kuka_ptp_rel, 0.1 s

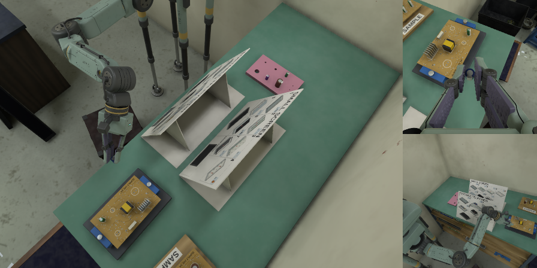R joints 1 98 -72 84 57 -87 -122, 803 426 166, 65 25 -72, 37 -93 1, 15. Torso joints 595. Base. Camera 846 773 925, -33 -21 -92, -59 80 3

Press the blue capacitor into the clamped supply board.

PTP_REL {A1 -0.20, A2 -0.11, A3 -0.16, A4 -0.37, A5 -0.05, A6 0.15, A7 -0.13}
GRIP(0.0)
SET_base({forward 23.0, left 13.5, turn_left -0.06})
